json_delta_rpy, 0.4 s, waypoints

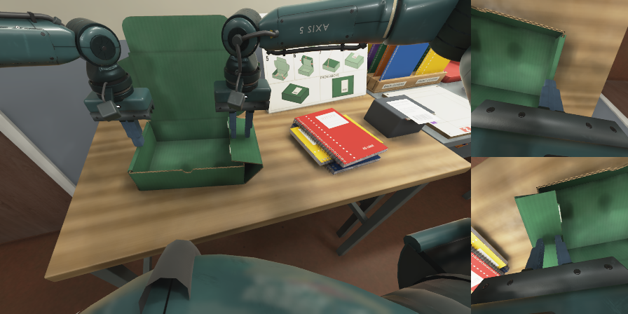R 467 -122 93, 0 1 -100, 15 99 1, 22. L 505 119 86, 0 1 -100, 16 99 1, 0. Base. Head -14 46. Camera 106 -20 395, 67 -17 -72, -24 -97 0

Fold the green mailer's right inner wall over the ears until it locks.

{"right": {"position": {"x": 0.1, "y": 0.5, "z": -56.4}, "rotation": {"roll": -0.1, "pitch": 0.1, "yaw": 0.0}, "grip": 0.00}, "left": {"position": {"x": -0.2, "y": 0.4, "z": -10.8}, "rotation": {"roll": 0.0, "pitch": 0.4, "yaw": 0.0}}, "base": {"forward": 0.0, "left": -0.1, "turn_left": 0.0}, "head": {"pan": 0.1, "tilt": -0.1}}
